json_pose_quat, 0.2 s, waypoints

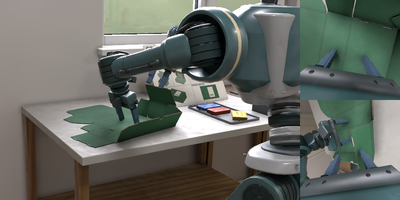R 515 -68 159, -1 50 -87, 1 -87 -50, 60. L 573 10 17, 1 -34 -94, -100 -1 0, 79. Base. Camera -579 1004 465, 70 -67 -23, -69 -73 3
{"right": {"position": [0.515, -0.068, 0.159], "rotation": [0.258, -0.966, -0.008, 0.005], "gripper": 0.060}, "left": {"position": [0.573, 0.010, 0.017], "rotation": [0.121, 0.701, -0.692, 0.126], "gripper": 0.079}, "base": [0.000, 0.000, 0.000]}

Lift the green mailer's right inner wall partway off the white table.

{"right": {"position": [0.517, -0.076, 0.159], "rotation": [0.255, -0.967, -0.008, 0.005]}, "left": {"position": [0.570, 0.010, 0.005], "rotation": [0.118, 0.700, -0.693, 0.126], "gripper": 0.080}}
